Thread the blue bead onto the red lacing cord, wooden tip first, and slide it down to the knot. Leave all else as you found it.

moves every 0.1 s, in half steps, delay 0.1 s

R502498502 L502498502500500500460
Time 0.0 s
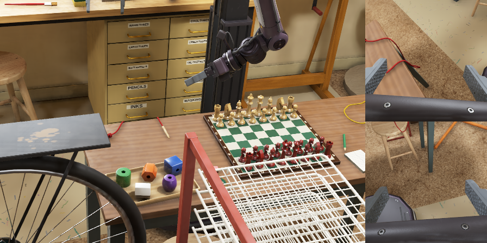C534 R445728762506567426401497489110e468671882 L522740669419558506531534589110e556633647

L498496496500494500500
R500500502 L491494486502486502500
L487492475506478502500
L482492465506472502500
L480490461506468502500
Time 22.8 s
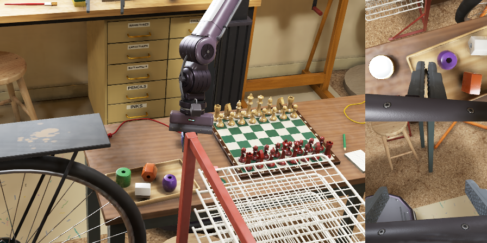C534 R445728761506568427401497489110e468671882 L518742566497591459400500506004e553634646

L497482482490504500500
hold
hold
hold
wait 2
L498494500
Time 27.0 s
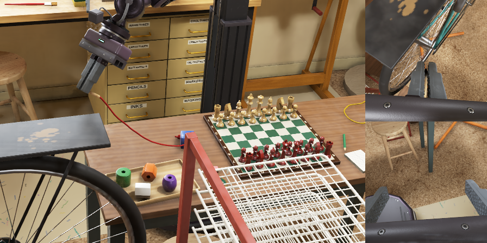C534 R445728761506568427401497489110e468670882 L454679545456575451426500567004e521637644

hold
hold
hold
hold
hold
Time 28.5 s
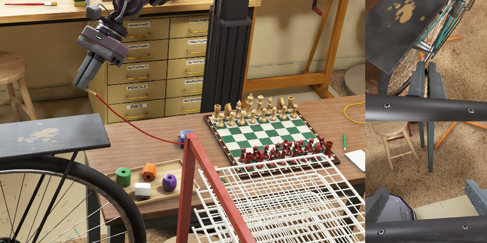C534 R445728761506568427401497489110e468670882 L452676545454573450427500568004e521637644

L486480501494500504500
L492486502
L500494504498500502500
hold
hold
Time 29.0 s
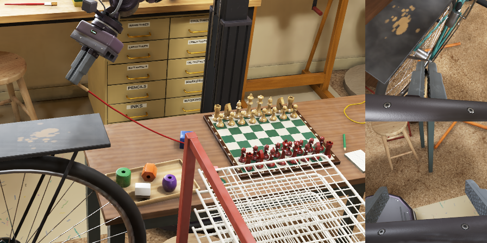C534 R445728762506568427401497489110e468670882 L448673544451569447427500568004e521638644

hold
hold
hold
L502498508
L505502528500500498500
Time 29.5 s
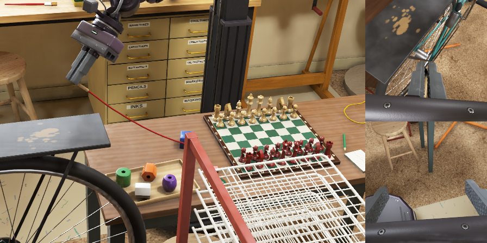C534 R445728761506568427401497489110e468670882 L449673544451569447427500568004e521638644

L508508552502502498500
L514512577504504498500
L517516595504504496500
L517518605504504496500
L515520611506506496500
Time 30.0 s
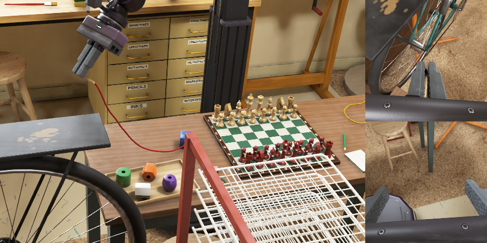C534 R445728761506568427401497489110e468670882 L451676559452571449428501569004e539641644

L513522611508506496500
L515524609506506496500e553432514
L517524609506504496500e541442516
L517524607506504496500
L515528605506504494500
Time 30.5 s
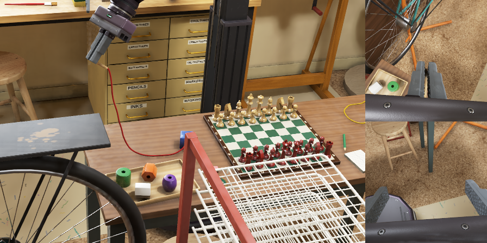C534 R445728762506567426401497489110e468671882 L454683589453576455431501572004e557623647

L513532604508502494500
L513542600508500494500
L508552594508498494500
L502568580510492492500
L497584558512488491500
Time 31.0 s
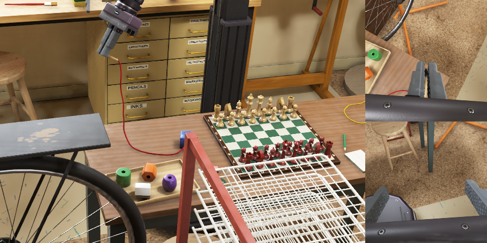C534 R445728762506568426401497489110e468671882 L458694617457581460432500573004e560619649

L489594525512484491500
L486598493512478489500
L483598471512476489500
L484594459512474491500
L490588454514472493500
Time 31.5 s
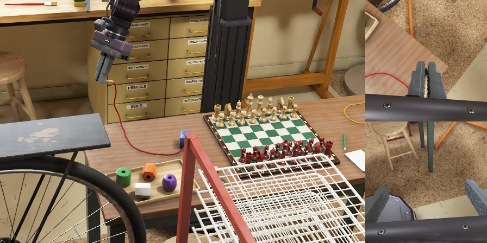C534 R445728761506568427401497489110e468671882 L454721621472589464420499560004e547641645

L496584452514470493500
L504576452514470493500
L510566449514470495500
L516558447514470495500
L520552449516468495500
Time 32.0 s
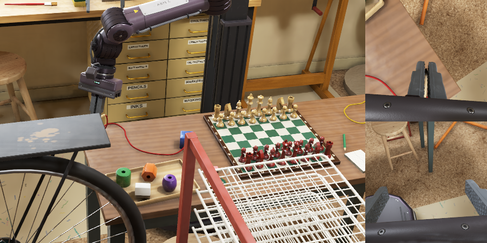C534 R445728762506568427401497489110e468670882 L453744607488595472406498535004e531659648

L522542455514470497500
L522534461512474497500
L518526465510478498500
L513518473508482498500
L508506468502486500500e423486524
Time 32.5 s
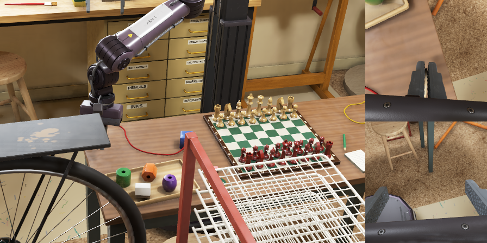C534 R445728761506568427401497489110e468670882 L458757595497599484400499509004e513663653

L509512482504490500500e439486521
L514520501506492498500e475500513
L514516501504492498500e504512504
L514508491504492500500e508510502
L510510492504492500500e502510504
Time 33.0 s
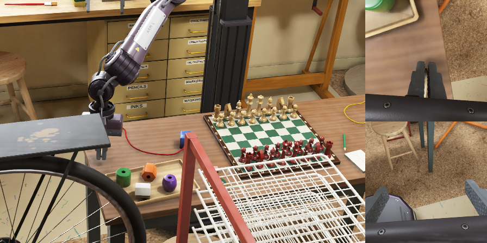C534 R445728762506568427401497489110e468670882 L460761590500599489400500499004e502662657

L506510492504494500500
L506510492504494500500
L508508500504496500500
L510502506502498498500
hold
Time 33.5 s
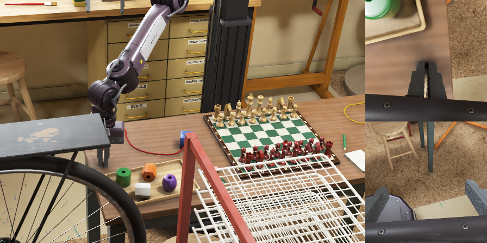C534 R445728762506568427401497489110e468671882 L461765588500600495400500493004e502666659

hold
hold
hold
L502494502
hold
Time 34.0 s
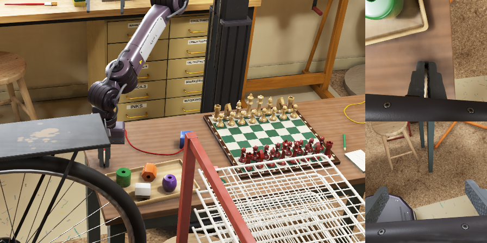C534 R445728761506568427401497489110e468671882 L462765588501600495400500493004e502667659

hold
hold
L502494504500500500516
hold
hold
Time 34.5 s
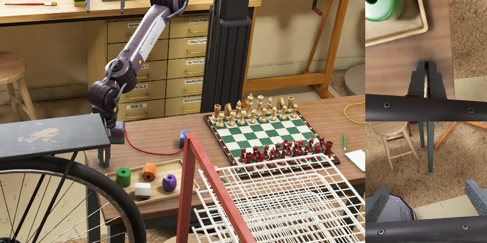C534 R445728761506568427401497489110e468671882 L462765587501600494400500493004e502667660

hold
hold
hold
L500488504500500502500e509526512
L502470504e527556523
L506458508500500500540e533558524
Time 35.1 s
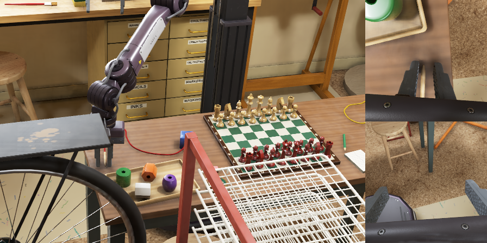C534 R445728761506568427401497489110e468670882 L461764587500600495400500492020e503669661

L511454514494500498540e539558528
L513456521488502501540e546560534
L515458523486504501540e544550534
L517454527484504499540e544544534
L524450535476506499531e558550545
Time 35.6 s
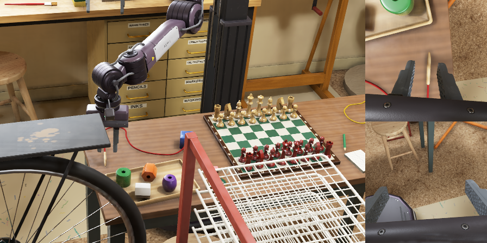C534 R445728762506568427401497489110e468670882 L464753590500599487400499494039e515687670

L532446543470506499500
L536442548466506500500
L534442548466508500500
L530446547468508500500
L526452541472506499500
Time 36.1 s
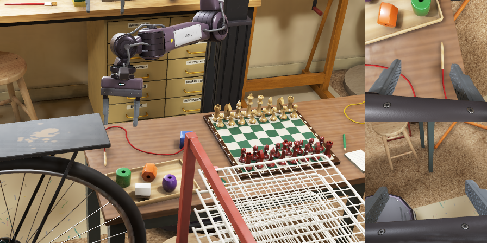C534 R445728762506567426401497489110e468671882 L473737601499591459400499500070e537699684

L520462533478506499500
L513474523484504501500
L507488512
L502496504
hold
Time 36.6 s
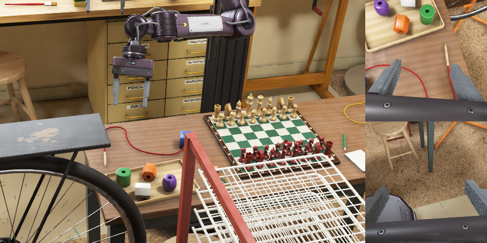C534 R445728762506567426401497489110e468671882 L478729609497582442400500504070e555696685

hold
hold
hold
L502500502
L502502500
hold
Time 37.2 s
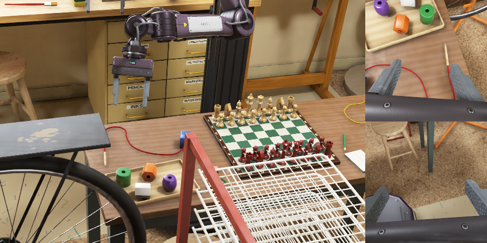C534 R445728762506567426401497489110e468671882 L478729609497582443400500504070e555696685

hold
hold
hold
hold
hold
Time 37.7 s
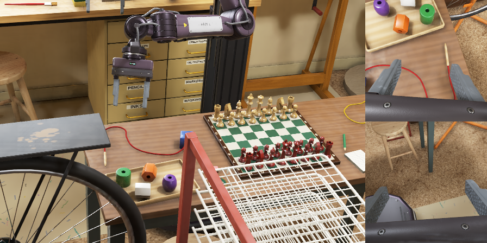C534 R445728762506567426401497489110e468671882 L478729609497582443400500504070e555696685

hold
L502498502
hold
hold
hold
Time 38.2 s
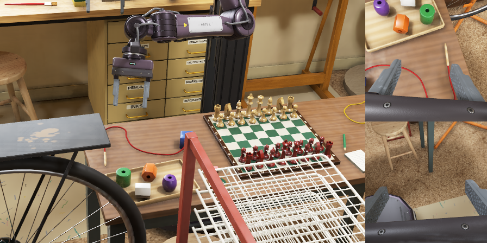C534 R445728762506567426401497489110e468671882 L478729609497582443400500504070e555696685

done
